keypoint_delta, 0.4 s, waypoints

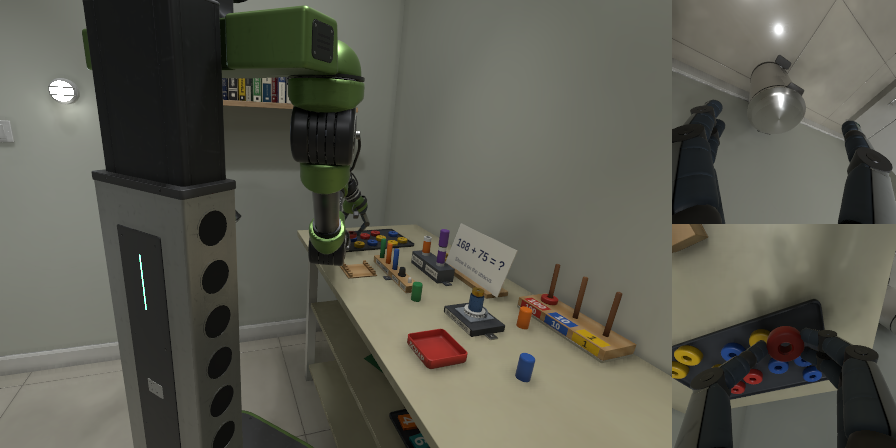R 83 436 1297, -3 98 21, -99 -1 -10, 33, tips 0 -25 145, 12 26 147, -12 25 147. L -544 649 1430, -30 96 -1, -67 -21 -71, 126, tips 0 75 145, 12 -74 147, -12 -74 147. Base. Camera 1292, 2 30 95, 100 -5 0

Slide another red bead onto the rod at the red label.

R594398380518469561547475580t500511497i500491497m500490498 L500500500
